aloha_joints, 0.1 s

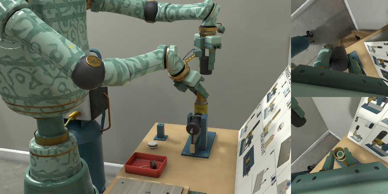R joints 56 4 -71 75 54 -57 -149, 539 123 970, 45 54 -71, 78 -63 1, 31. L joints 71 43 -67 79 111 -116 116, 532 306 1027, -1 0 -100, 71 -70 -1, 46. Torso joints 428. Base. Camera 701 -1023 1337, -29 91 -31, 96 29 -3
[1.241, 0.748, -1.169, 1.371, 1.945, -2.020, 2.022, 0.42, 0.975, 0.076, -1.246, 1.303, 0.936, -0.997, -2.600, 0.28, 0.428, 0.000, 0.000, 0.000]

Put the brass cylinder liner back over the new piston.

[1.242, 0.748, -1.168, 1.370, 1.946, -2.021, 2.021, 0.33, 0.975, 0.073, -1.247, 1.296, 0.936, -0.992, -2.605, 0.51, 0.428, 0.000, 0.000, 0.000]
